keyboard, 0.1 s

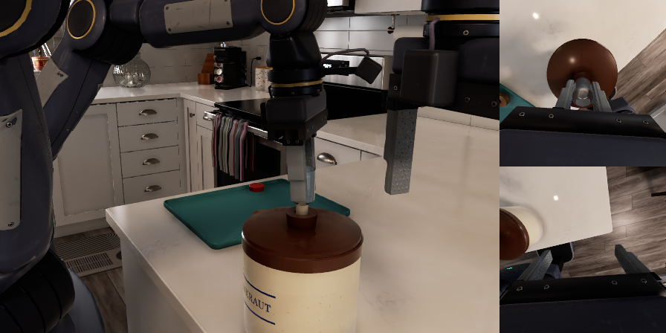R 153 125 332, -1 100 0, 37 0 -93, 110. L 69 192 566, 9 100 -4, -37 0 -93, 30. Base. Camera 400, 0 28 96, 100 0 0

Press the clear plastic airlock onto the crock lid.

L> f4 x30
